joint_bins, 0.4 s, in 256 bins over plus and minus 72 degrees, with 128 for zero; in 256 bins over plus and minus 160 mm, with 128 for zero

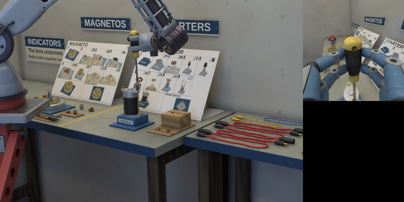R joints 67 47 100 71 94 -59, 604 -366 332, 75 65 -12, 66 -75 1, 25, tips 18 -21 146, 18 21 146, -18 19 146, -18 -19 146. Torso joints 555. Base. Camera -1269 -725 573, 96 16 -24, 15 -99 -4

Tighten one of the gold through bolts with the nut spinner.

130 118 152 152 113 117 22 128 128 128 128 128 128 128 128 128 128 128 128 128 128 128 128
